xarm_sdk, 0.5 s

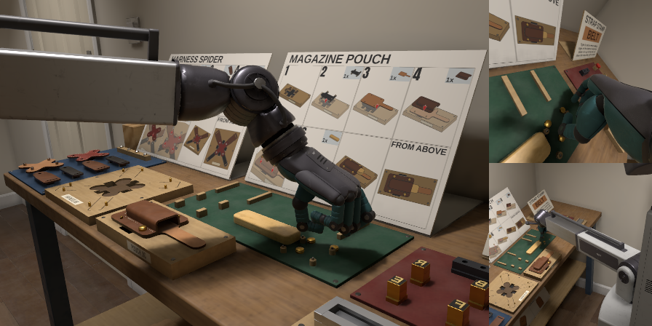R 808 -324 22, 0 1 -100, 53 -85 -1, 9, tips 17 28 104, 18 68 105, 7 36 87, -9 31 78, -18 32 70. Base. Camera 385 -740 306, 54 80 -28, 82 -57 -6
arm.set_servo_cartesian([808.4, -324.0, 22.3, -179.4, -0.3, 31.8])
arm.set_gripper_position(83)
arm.move_thumb(17.2, 27.7, 104.0)
arm.move_index(17.5, 67.5, 105.0)
arm.move_middle(6.7, 36.1, 86.5)
arm.move_ring(-8.8, 31.4, 78.5)
arm.move_little(-18.5, 32.1, 70.5)
base.move(0.0, 0.0, 0.0)

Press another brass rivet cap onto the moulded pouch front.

arm.set_servo_cartesian([808.9, -323.8, 9.5, -179.6, -0.5, 31.7])
arm.set_gripper_position(77)
arm.move_thumb(17.2, 29.2, 104.0)
arm.move_index(17.4, 66.0, 105.0)
arm.move_middle(6.6, 36.1, 86.2)
arm.move_ring(-8.8, 31.4, 77.1)
arm.move_little(-18.2, 32.2, 70.9)
